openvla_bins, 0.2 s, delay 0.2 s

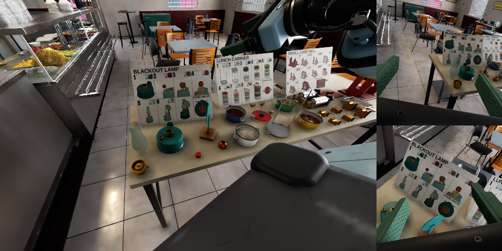R 122 -217 349, -51 -21 84, 62 -76 19, 89. L -424 194 7, 9 -62 78, 99 9 -4, 110. Base. Head -36 42. Camera 1371, 0 -74 -67

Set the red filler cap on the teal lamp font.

128 161 159 118 141 81 147 128 128 128 128 128 128 255 128 128 128 128 128
